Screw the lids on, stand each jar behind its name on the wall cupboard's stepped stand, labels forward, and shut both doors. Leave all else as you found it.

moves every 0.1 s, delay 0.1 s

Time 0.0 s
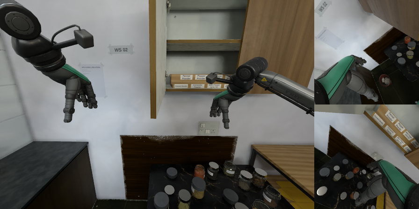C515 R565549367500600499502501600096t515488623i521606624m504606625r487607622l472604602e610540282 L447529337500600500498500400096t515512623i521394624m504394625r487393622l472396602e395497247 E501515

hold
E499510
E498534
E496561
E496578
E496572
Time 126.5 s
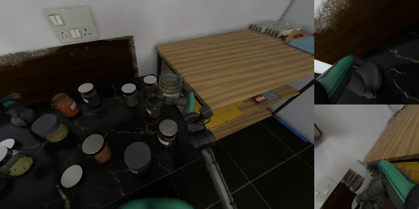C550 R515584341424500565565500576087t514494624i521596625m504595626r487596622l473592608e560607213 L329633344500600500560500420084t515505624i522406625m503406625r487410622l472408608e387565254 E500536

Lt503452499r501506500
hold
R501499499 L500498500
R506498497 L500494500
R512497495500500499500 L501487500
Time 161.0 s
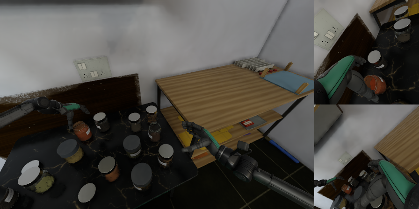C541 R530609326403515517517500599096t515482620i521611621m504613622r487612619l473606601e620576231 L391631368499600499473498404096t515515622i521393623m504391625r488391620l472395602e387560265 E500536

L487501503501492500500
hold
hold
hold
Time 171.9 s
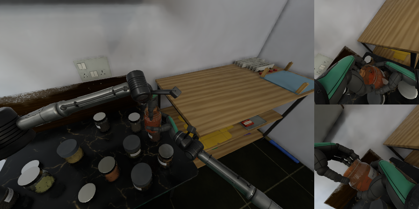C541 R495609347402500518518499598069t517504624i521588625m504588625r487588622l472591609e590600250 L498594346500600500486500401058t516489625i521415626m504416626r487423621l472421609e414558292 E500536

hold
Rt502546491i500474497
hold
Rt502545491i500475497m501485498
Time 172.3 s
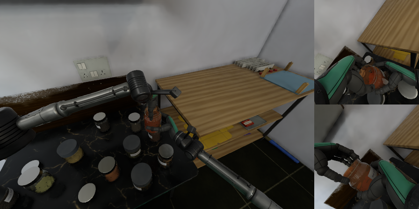C541 R495609347402500518518499598069t517504624i521588625m504588625r487588622l472591609e590600250 L498594346500600500486500401058t516489625i521415626m504416626r487423621l472421609e414558292 E500536

Le504514497
Le508528494
Rt502544492 L500499500e512535492
Le514534490
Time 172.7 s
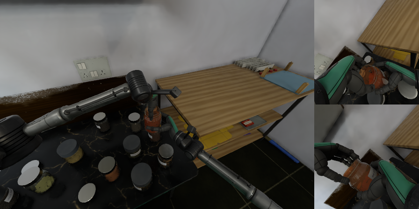C541 R495609347402500518518499598069t517504624i521588625m504588625r487588622l472591609e590600250 L498594346500600500486500401058t516489625i521415626m504416626r487423621l472421609e416563291 E500536

Le517533489
Rt501543492i500476498r500495500 L500499499e519532488
Le520531487
L499500499e515520491
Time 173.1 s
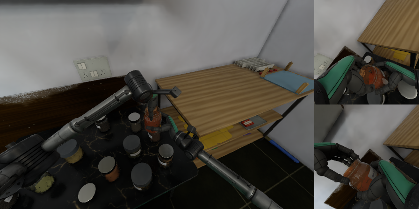C541 R495609347402500518518499598069t517504624i521588625m504588625r487588622l472591609e591600250 L498594346501600500486500401058t516489625i521415626m504416626r487423621l472421609e422577287 E500536

hold
hold
L500499500
hold
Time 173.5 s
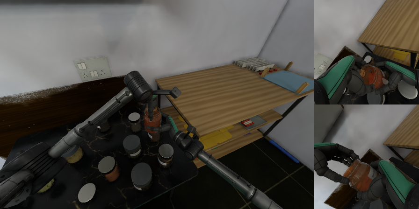C541 R495609347402500518518499598069t516504624i521588625m504588625r487588622l472591609e591600250 L498594346500600500486500401058t516489625i521415626m504416626r487423621l472421609e426582284 E500536

hold
hold
hold
L499500499t501466492i499521497m502515497
Lt500488499i499507500m501505500
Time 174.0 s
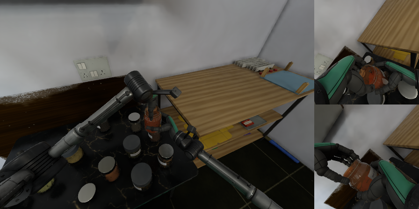C541 R495609347402500518518499598069t516504624i521588625m504588625r487588622l472591609e590600250 L498594346500600500486500401058t516489625i521415626m504416626r487423621l472421609e426582285 E500536

L500499500500500500500t500501500i500499500m500499500r500499500l500499500
Lt500501500i500499500m499499500r500498500l500498500
Rt502542493i499477498m500486498 Lt500501500i500499500m499498500r500497500l500497500
Lt499501500i500498500m500498500r500497500l500497500
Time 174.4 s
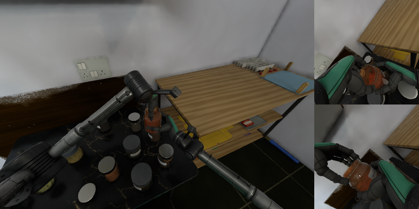C541 R495609347402500518518499598069t516504624i521588625m504588625r487588622l472591609e591600250 L498594346500600500486500401062t517491625i521413626m504414626r487423621l472421609e426582285 E500536

Lt499505500i500495500m500495500r500493500l500493500
Lt499511499i500488499m500490499r500486500l500487498
Lt499513499i500488500m500486499r500484500l500486496
Lt499514499i500485497m501484499r500483500l500487495
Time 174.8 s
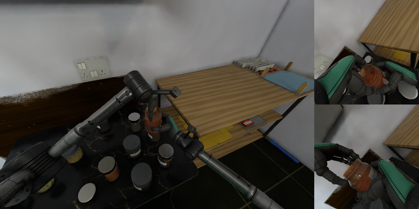C541 R495609347402500518518500598069t517504624i520588625m504588625r487588622l471591609e591600250 L498594346500600500486500401075t516497624i521406625m503408626r487413622l472411609e426582285 E500536

Li500492498m501491500r500488500l500491496
Li500498499m500498500
Li500501500
hold
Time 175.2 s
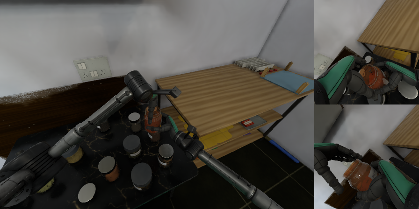C541 R495609347402500518518500598069t517504624i520588625m504588625r487588622l471591609e591600250 L498594346500600500486500401096t515511623i521394624m504394625r487396622l472398603e426582285 E500536

L500499499i500499500
Lt500499500
L500498499
L500494500
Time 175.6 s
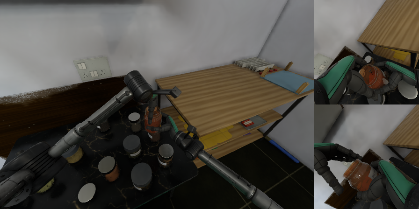C541 R495609347402500518518500598069t517504624i520588625m504588625r487588622l471591609e591600250 L498594346500600500486500401096t515511623i521397625m504395625r487395622l472397603e426582285 E500536

L499488500
L494480500500499500500
L486474500500498499500
L472473500500496498500
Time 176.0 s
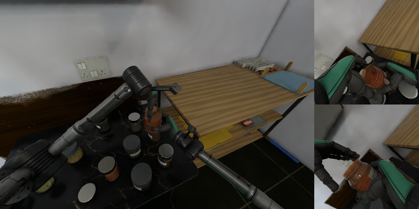C541 R495609347402500518518500598069t517504624i520588625m504588625r487588622l471591609e591600250 L497590346500600500486500401096t515510623i521396625m504395625r487395622l472397603e426581286 E500536

L460479500499494497500
L448489499498492496500
L440499497498490496500
L436509496498489497500
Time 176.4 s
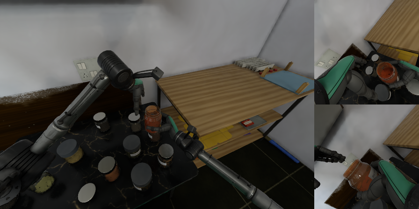C541 R495609347402500518518500598069t517504624i520588625m504588625r487588622l471591609e591600250 L482581346505600499494499400096t515510623i521396625m504395625r487395622l472397603e418579283 E500536

L436515494498489498500
L437519494497488499500
L438520493497488499500
L439522493497488499500e467494461
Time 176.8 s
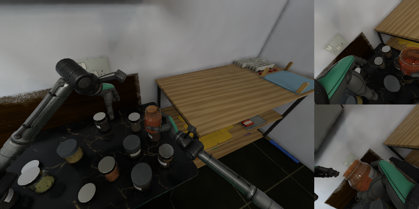C541 R495609347402500518518500598069t517504624i520588625m504588625r487588622l471591609e591600250 L456587345509600497510496401096t515510623i521396625m504395625r487395622l472397603e402581269 E500536

L439523492498488500500
L439523492498488501500
L440524491498489502500
L440524491498488502500
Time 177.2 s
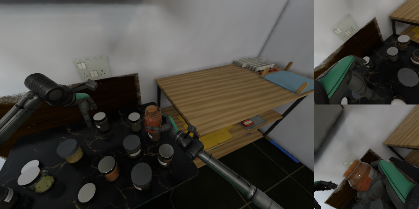C541 R495609346402500518518500598069t517504624i520588625m504588625r487588622l471591609e591600250 L431596342511599495527492404096t515510623i521396625m504395625r487395622l472397603e390578253 E500536

L441525491498488502500
L441525490499488502500
L441525489499489503500
L441525488499489503500
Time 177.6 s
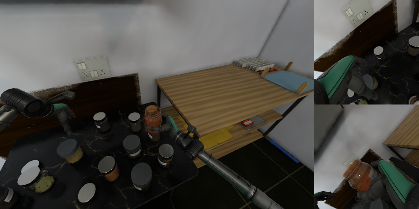C541 R495609346402500518518500598069t517504624i520588625m504588625r487588622l471591609e591600250 L406607338509599494543491410096t515510623i521396625m504395625r487395622l472397603e384574239 E500536

L441524487500489503500
L442525486500488503500
L442525485500488503500
L442524484501489503500
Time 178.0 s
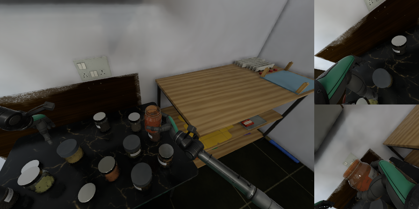C541 R495609347402500518518500598069t517504624i520588625m504588625r487588622l471591609e591600250 L381617333507600495557492418096t515510623i521396625m504395625r487395622l472397603e383574230 E500536

L442524483501489503500
L442524481502489503500
L444524481502489504500e502502492
L449521481502491504500
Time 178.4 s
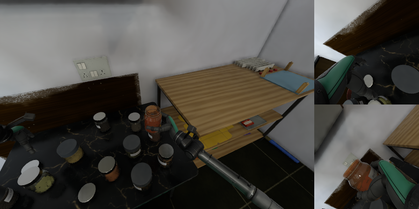C541 R495609347402500518518500598069t517504624i520588625m504588625r487588622l471591609e591600250 L356628326504600497570495429096t515510623i521396625m504395625r487395622l472397603e384576225 E500536

L457517484502492503500
L469513488501494502500
L480508493501496502500
L491503497501498501500
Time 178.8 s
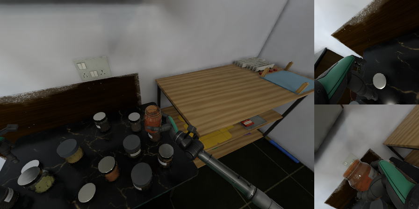C541 R495609347402500518518500598069t517504624i520588625m504588625r487588622l471591609e591600250 L338635320501600500578499437096t515510623i521396625m504395625r487395622l472397603e385577224 E500536

L498501499
hold
hold
L500505499
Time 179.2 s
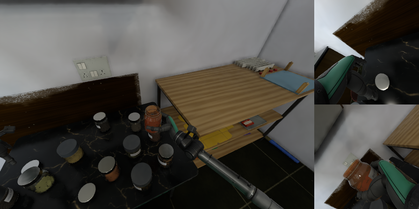C541 R495609347402500518518500598069t517504624i520588625m504588625r487588622l471591609e591600250 L336636319500600500579500438096t515510623i521396625m504395625r487395622l472397603e385577224 E500536

L500512499
L500523499
L500531499
L500537498
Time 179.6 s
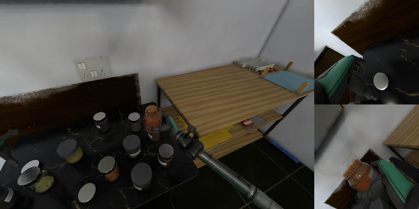C541 R495609347402500518518500598069t517504624i520588625m504588625r487588622l471591609e591600250 L336643319500600500579500438096t515510623i521396625m504395625r487395622l472397603e386579225 E500536

L500539498
L500539499
L500538499
L500534499
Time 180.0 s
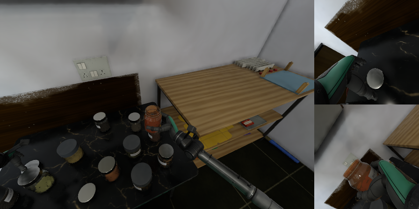C541 R495609347402500518518500598069t517504624i520588625m504588625r487588622l471591609e591600250 L336659318500600500579500438096t515510623i521396625m504395625r487395622l472397603e390584229 E500536

L500528500
L500519500
L500511500
hold
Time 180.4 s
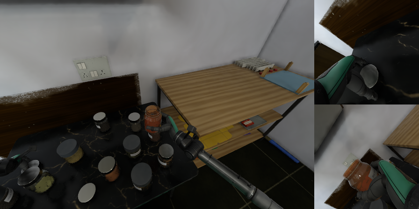C541 R495609346402500518518500598069t517504624i520588625m504588625r487588622l471591609e591600250 L336670318500600500579500438096t515510623i521396625m504395625r487395622l472397603e394588235 E500536

hold
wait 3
L499499499
hold
hold
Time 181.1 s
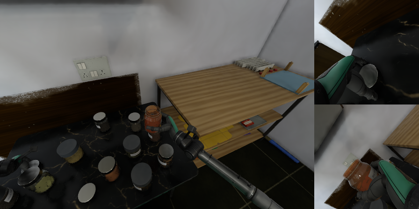C541 R495609347402500518518500598069t517504624i520588625m504588625r487588622l471591609e591600250 L336670318500600500579500438096t515510623i521396625m504395625r487395622l472397603e394588235 E500536

hold
Lt500491501i500507501m500506500r500505500l500504502
Lt500485501i500512501m500511500r500511500l500508504
Lt500486501i500512500m500512500r500512500l500508504
Lt500488500i500510499m500512500r500512500l501508503
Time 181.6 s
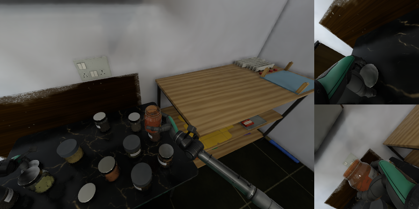C541 R495609347402500518518500598069t517504624i520588625m504588625r487588622l471591609e591600250 L335670318500600500579500438078t515499625i521406626m504404625r487404622l472403606e394588235 E500536

Lt500489500i500510500m500512500r500512500l501510502
Lt500499500i500501500m500508500r500507500
Lt501482499i500509501m500501500r500502500l500502501
Lt502463494i499517499m500504499
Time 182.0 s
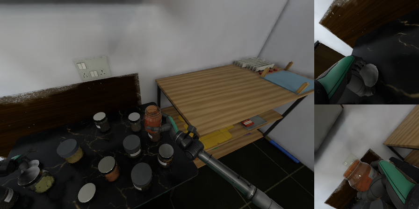C541 R495609347402500518518500598069t517504624i520588625m504588625r487588622l471591609e591600250 L335670318500600500579500438067t515495624i521411625m504414625r487416622l473414609e394588235 E500536

Lt504451488i499525498m501509499
Lt504455488i499527497m501512498
Lt504456487i499531496m501516497r500502500l500503500
Li499532496
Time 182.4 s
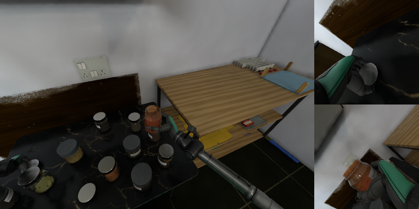C541 R495609347402500518518500598069t517504624i520588625m504588625r487588622l471591609e591600250 L335670318500600500579500438064t515489625i521409625m504411625r487415622l473413610e394588235 E500536

hold
hold
Lt504457488i499530497m500514498
Lt504459489i499529497e495494501
Lt504461490i499528497m501513498e488487501
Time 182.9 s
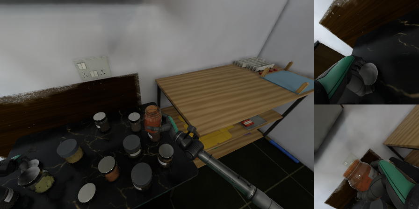C541 R495609347402500518518500598069t517504624i520588625m504588625r487588622l471591609e591600250 L335670318500600500579500438064t515489624i521409625m504411625r487417622l473416610e394588235 E500536

L500499500t504462491e484482502
L500500500i499527498e484481503
Lt503463492e486480505
L500499500e487481506
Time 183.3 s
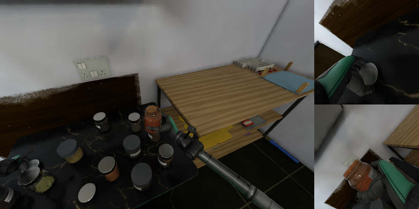C541 R495609347402500518518500598069t517504624i520588625m504588625r487588622l471590609e591600250 L336671318500600500579500438064t515490624i522409625m504411625r487417622l473416610e389582236 E500536

Le489482507
Le490484508
Lt503461491e492484508
Lt503460490i499528498e493486509
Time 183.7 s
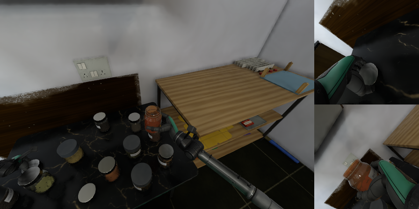C541 R495609347402500518518500598069t517504624i520588625m504588625r487588622l471590609e591600250 L335671318500600500578500438064t515490625i522409625m504412625r487417622l473416610e384575239 E500536

Le494486509
L500499500t504459489i498529497e495488509
Le496489508
Le497490508
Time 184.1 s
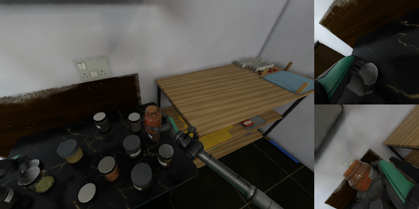C541 R495609347402500518518500598069t517504624i520588625m504588625r487588622l471590609e591600250 L335671318500600500579500438064t515490624i522409625m504412625r487417622l473416610e382569242 E500536

Le497490509
Le498490509
L500499499
hold
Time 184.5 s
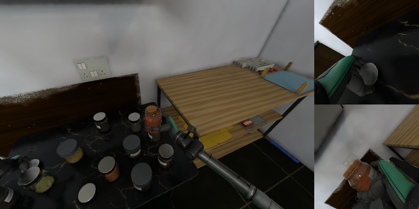C541 R495609347402500518518500598069t517504624i520588625m504588625r487588622l471590609e591600250 L336671318500600500578500438064t516490624i521409625m504412625r487417622l473416610e381565245 E500536

L500500499499499500500
Lt503460489i499529497
hold
hold
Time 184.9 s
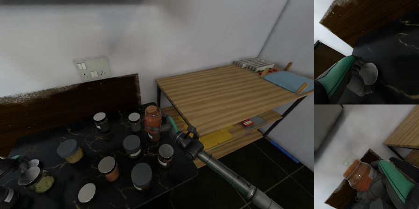C541 R495610347402500518518500598069t517504624i520588625m504588625r487588622l471590609e591600250 L335671318500600500579500439064t516490624i521409625m504412625r487417622l473416610e381565246 E500536

R505502495500502500500 L501494499
R511505489501504500500 L501487499t502460490i499528497
R519509479501508500500 L500475499501501501500
R525512472501511500500 L501466500
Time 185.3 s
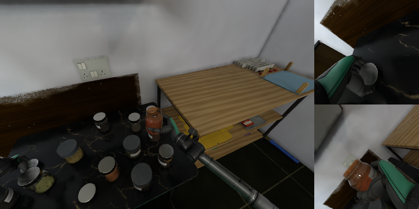C541 R496610345402500520520500598069t517504624i520588625m504588625r487588622l471590609e591601246 L336669318500600500579500439064t516490624i521409625m504412625r487417622l473416610e380563245 E500536

R529515468500513500500 L502457501t503461491
R529514469500513500500 L505452503500501499500
R523511476499510501500 L511452507500502499500
R515507484499507501500 L519456514500503499500t503462492i499526498
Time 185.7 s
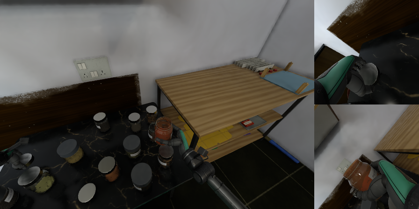C541 R509616334407500537537499593069t517504624i520588625m504588625r487588622l471590609e586605222 L336652319499600501578501438064t515490624i521409625m504412625r487417622l473416610e375550240 E500536

R507503492 L530461522500504500500
L539466527500505500500
R500499500 L547471529500506500500t503461491i499527498
L551473528500507499500t503460490
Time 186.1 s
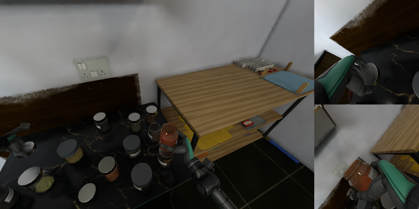C541 R513618330410500543543500590069t517504624i520588625m504588625r487588622l471590609e584605214 L348636327499600501575501434064t515490624i521409625m504412625r487417622l473416610e374543237 E500536

L554474526500508499500
L555473523499509500500t504458489i499529497m501513498
L555472520499509500500
L556471517500510499500
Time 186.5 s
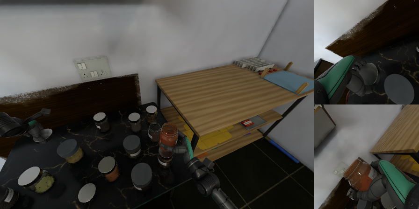C541 R513618330409500543543500591069t517504624i520588625m504588625r487588622l471590609e584605215 L369624337499600501567501426064t515490624i521409625m504412625r487417622l473416610e374544239 E500536

L556470512500510499500
L556469508500511500500e502501511
L556467505500511500500
L556466502500512500500
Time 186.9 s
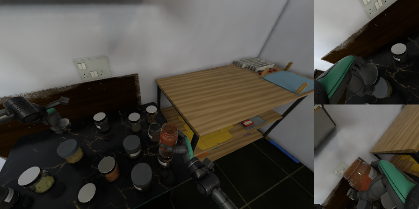C541 R513618330409500542542500591069t517504624i520588625m504588625r487588622l471590609e584605215 L393612343500600501556501417064t515490624i521409625m504412625r487417622l473416610e375546243 E500536

L555466498500512499500
L555466496500512499500
L554466493499512500500
L555466491499512500500
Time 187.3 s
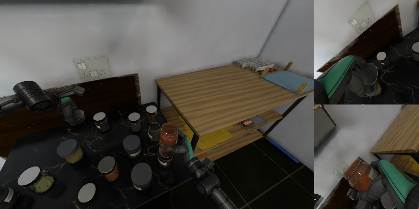C541 R513618330409500542542500591069t517504624i520588625m504588625r487588622l471590609e584605215 L415598343500600501541501409064t515490624i521409625m504412625r487417622l473416610e377547248 E500536

L555466489500511499500
L556467488500511499500
L556470488499510500500e515505534
L557472488499510500500e522505540
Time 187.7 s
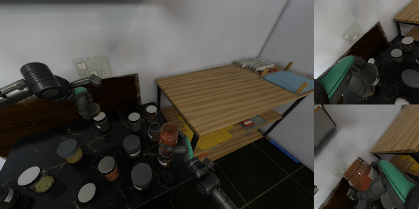C541 R513618330409500542542500591069t517504624i520588625m504588625r487588622l471590609e584605215 L438584338500600501526501403064t515490624i521409625m504412625r487417622l473416610e380551258 E500536

L559476489500509500500e528507543
L561480489500507499500e534507545
L562485491499506499500e539505545
L563490492499505500500e543496544
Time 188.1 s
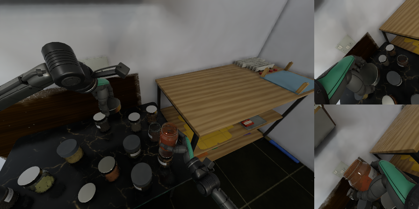C541 R513618330409500543543500591069t517504624i520588625m504588625r487588622l471590609e584605214 L459574334500600501515501401064t515490624i521409625m504412625r487417622l473416610e392553275 E500536

L564497494500504500500e545487540
L564504495500503500500e545480535
L563512496e544480529
L559518496500500499500e547489524
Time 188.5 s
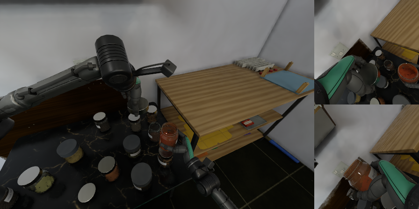C541 R513618330409500543543500591069t517504624i520588625m504588625r487588622l471590609e584605214 L489572330500600500508500400064t515490624i521409625m504412625r487417622l473416610e410549292 E500536

L551522495501498499500e545502517
L542523495500497499500e540509512
L530518496
L519513497500498499500
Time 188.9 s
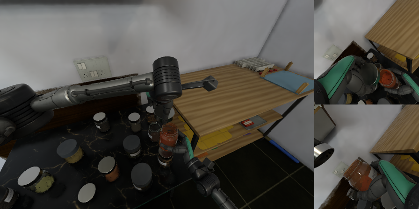C541 R513618330409500543543500591069t517504624i520588625m504588625r487588622l471590609e584605214 L510580328500600500510500400064t515490624i521409625m504412625r487417622l473416610e428548300 E500536

L508506498
L502502499
hold
hold
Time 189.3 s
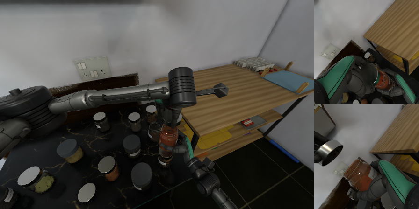C541 R513618330409500542542500591069t517504624i520588625m504588625r487588622l471590609e584605214 L516584328500600500512500401064t515490624i521409625m504412625r487417622l473416610e433549301 E500536

L499504500t505459489i498528497
L499510501
L499518501
L498522502
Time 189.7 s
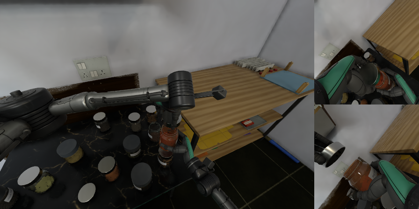C541 R513618330409500542542500591069t517504624i520588625m504588625r487588622l471590609e584605214 L515586328500600500512500401064t516490624i521409625m504412625r487417622l473416610e433550301 E500536

L498520502
L499514501
L500507500t502460490
hold
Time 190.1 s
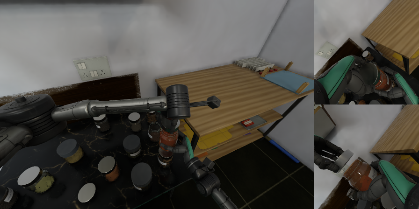C541 R513618330409500542542500591069t517504624i520588625m504588625r487588622l471590609e584605214 L515594329501600500512500401064t517490624i521409625m504412625r487417622l473416610e432554300 E500536

hold
hold
L500500500500500501500
L500501500500500502500t502461491i500527498
L501503499499500502500
